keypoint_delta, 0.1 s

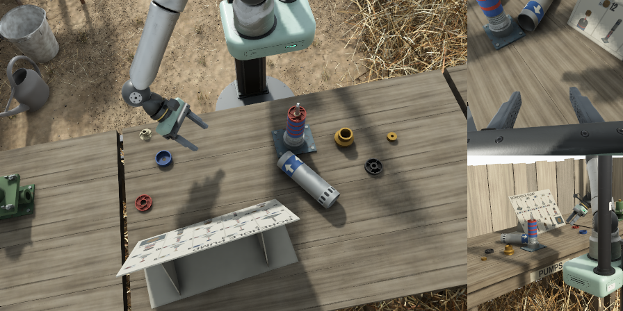R -184 1020 581, 66 71 -24, -35 0 -94, 69. Base. Camera 1124, -7 89 45, 100 8 0

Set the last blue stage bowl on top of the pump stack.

R453516491501500500500500500 B500500500
